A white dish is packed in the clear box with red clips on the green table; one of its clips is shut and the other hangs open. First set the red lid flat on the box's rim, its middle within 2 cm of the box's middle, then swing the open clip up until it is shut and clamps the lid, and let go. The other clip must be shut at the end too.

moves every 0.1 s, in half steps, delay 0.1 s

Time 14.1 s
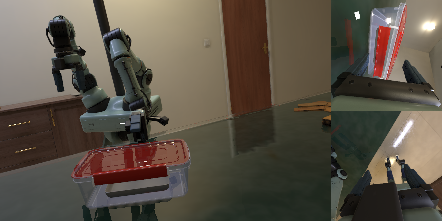C511 R404519514500600500406500535094e385453586 L470561446501531405500405469094e452478534

L500500500
hold
L500502492
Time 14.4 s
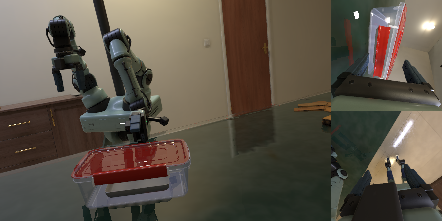C511 R404519514500600500406500535094e385453586 L470561446501531405500405469094e452478534

L501502475
L500504459
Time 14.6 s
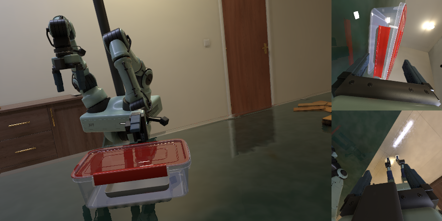C511 R404519514500600500406500535094e385453586 L470562445501531405500405469094e452478534

L500504453
L500502459
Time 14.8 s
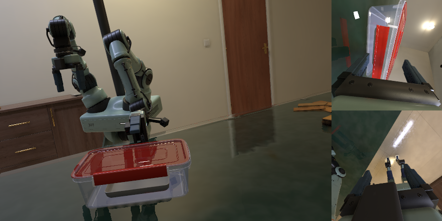C511 R404519514500600500406500535094e385453586 L470562441501531405500405469094e452480533

L500496473
L499492488
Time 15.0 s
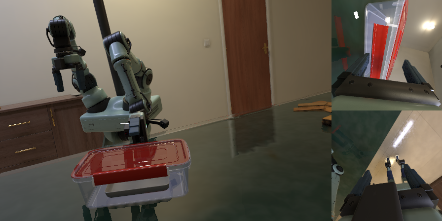C511 R404519514500600500406500535094e385453586 L470562438501531405500405469094e452481532

L500488500
L500486510
